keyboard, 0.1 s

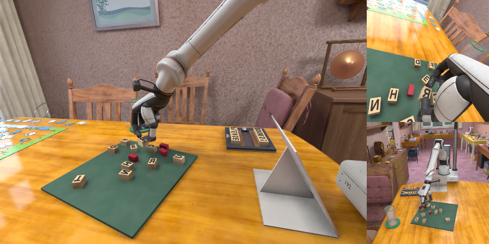R -162 287 601, -12 98 -13, -65 2 76, 15, tips 24 39 155, 25 90 157, 9 62 91, -14 58 81, -31 58 73. Base. Camera 376, -1 35 94, 100 4 0

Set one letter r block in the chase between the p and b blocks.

> d20 f1 w14 k1 l1 x15 middle 0 2 0 little -1 1 -1
